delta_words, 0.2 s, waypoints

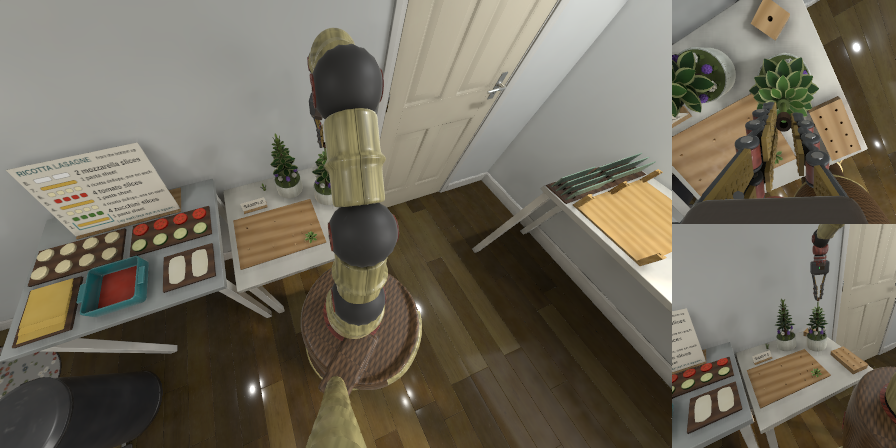R -44 606 746, 0 100 0, 99 0 -11, 15. Base. Camera 959, 0 86 51, 100 0 0

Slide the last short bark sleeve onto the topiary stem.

R down 11 away 1 tipaway 0 close 5 B500500500
